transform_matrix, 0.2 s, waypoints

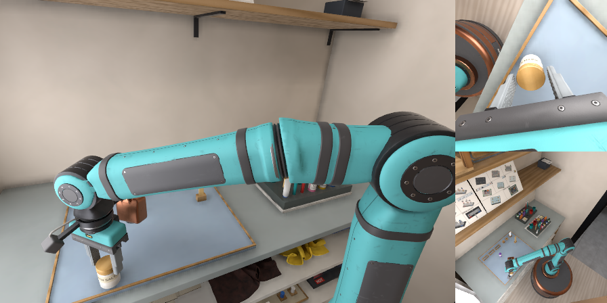R 382 468 69, 0 -1 -100, 70 71 0, 55. Camera -88 405 557, 81 -41 -42, -43 -90 5
matrix: -0.710 0.704 0.002 0.382 0.704 0.710 -0.008 0.468 -0.007 -0.004 -1.000 0.069; gripper: 0.055

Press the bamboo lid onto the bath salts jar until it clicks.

matrix: -0.710 0.704 0.005 0.382 0.704 0.710 -0.001 0.467 -0.004 0.003 -1.000 0.071; gripper: 0.061
